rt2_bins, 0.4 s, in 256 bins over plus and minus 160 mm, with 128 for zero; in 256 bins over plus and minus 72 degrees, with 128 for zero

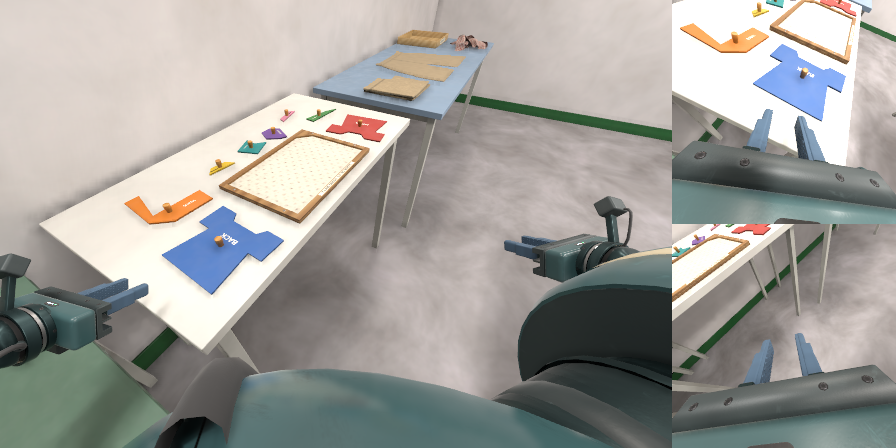R 294 -492 903, 81 -7 -58, -8 -100 0, 32. L 461 216 900, 67 -48 -57, -58 -81 1, 32. Base. Head -21 45. Camera 105 -30 1301, 66 -25 -71, -36 -93 0

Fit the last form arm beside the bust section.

0 128 128 128 128 128 128 182 128 128 128 128 128 128 180 136 104 118 128 128
